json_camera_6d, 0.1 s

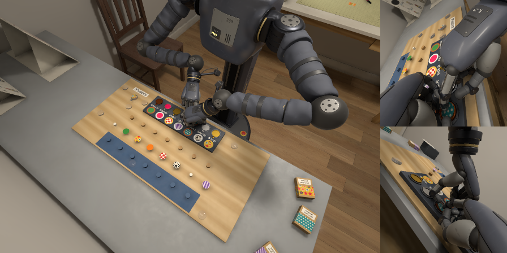R 13 -66 937, -6 80 60, -14 59 -79, 0, tips 33 78 94, 29 110 121, 5 41 64, -10 37 58, -22 37 55. L 14 -16 893, 0 54 84, 99 14 -9, 21, tips 16 -21 107, 17 -72 108, 6 -43 74, -9 -40 66, -21 -39 59. Base. Camera 1582, 1 -54 -84
{"right": {"position": [0.013, -0.066, 0.937], "rotation": [0.988, 0.133, -0.077, -0.141, 0.591, -0.794], "gripper": 0.000, "thumb": [0.033, 0.078, 0.094], "index": [0.029, 0.110, 0.121], "middle": [0.005, 0.041, 0.064], "ring": [-0.010, 0.037, 0.058], "little": [-0.022, 0.037, 0.055]}, "left": {"position": [0.014, -0.016, 0.893], "rotation": [0.170, -0.827, 0.535, 0.985, 0.144, -0.092], "gripper": 0.021, "thumb": [0.016, -0.021, 0.107], "index": [0.017, -0.072, 0.108], "middle": [0.006, -0.043, 0.074], "ring": [-0.009, -0.040, 0.066], "little": [-0.021, -0.039, 0.059]}, "base": [0.000, 0.000, 0.000]}

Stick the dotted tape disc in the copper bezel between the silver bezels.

{"right": {"position": [0.013, -0.066, 0.937], "rotation": [0.988, 0.132, -0.077, -0.141, 0.591, -0.794], "gripper": 0.000, "thumb": [0.033, 0.078, 0.094], "index": [0.029, 0.110, 0.122], "middle": [0.005, 0.040, 0.065], "ring": [-0.009, 0.037, 0.059], "little": [-0.021, 0.037, 0.055]}, "left": {"position": [0.014, -0.016, 0.893], "rotation": [0.171, -0.827, 0.535, 0.985, 0.144, -0.092], "gripper": 0.021, "thumb": [0.016, -0.022, 0.106], "index": [0.017, -0.072, 0.108], "middle": [0.006, -0.043, 0.074], "ring": [-0.010, -0.040, 0.066], "little": [-0.021, -0.039, 0.059]}, "base": [0.000, 0.000, 0.000]}
